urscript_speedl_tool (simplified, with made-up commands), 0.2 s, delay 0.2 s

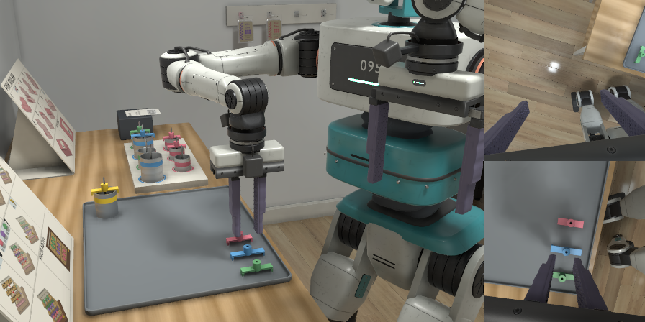R 8 477 914, 0 100 1, 96 0 28, 32. L 243 295 682, 0 100 0, -65 0 76, 128. Base. Camera 1351, 0 35 94, 100 1 0

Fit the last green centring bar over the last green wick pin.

right: speedl(in_tool([-0.060, 0.001, 0.029, 0.00, 0.00, 0.00]), a=5)
right: rq_move(192)
left: speedl(in_tool([0.000, 0.000, 0.000, 0.00, 0.00, 0.00]), a=5)
left: rq_move(0)
set_base([0.000, 0.000, 0.00])
